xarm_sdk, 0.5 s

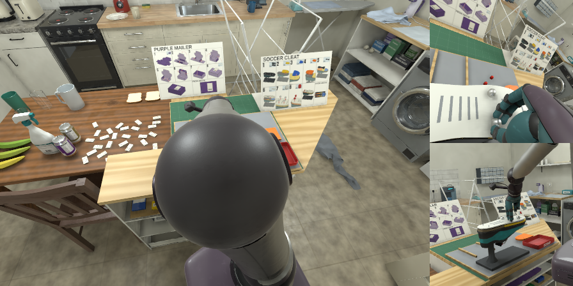R 463 -60 230, -1 0 -100, 73 -68 -1, 9, tips 16 33 124, 24 58 125, 6 57 125, -9 41 57, -21 41 52. Base. Camera 15 131 754, 62 -21 -76, -31 -95 0
arm.set_servo_cartesian([462.9, -60.4, 229.5, -179.4, 0.2, 46.8])
arm.set_gripper_position(81)
arm.move_thumb(16.5, 33.2, 124.2)
arm.move_index(23.7, 58.0, 125.2)
arm.move_middle(5.7, 56.5, 125.1)
arm.move_ring(-9.5, 41.0, 57.2)
arm.move_little(-21.4, 40.6, 52.0)
base.move(0.0, 0.0, 0.0)

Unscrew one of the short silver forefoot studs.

arm.set_servo_cartesian([462.0, -61.3, 228.6, -179.7, -0.2, 78.3])
arm.set_gripper_position(0)
arm.move_thumb(13.4, 48.4, 119.2)
arm.move_index(22.0, 49.8, 122.2)
arm.move_middle(5.6, 50.7, 122.6)
arm.move_ring(-10.1, 43.5, 55.6)
arm.move_little(-21.1, 40.6, 51.9)
base.move(0.0, -0.2, 0.0)
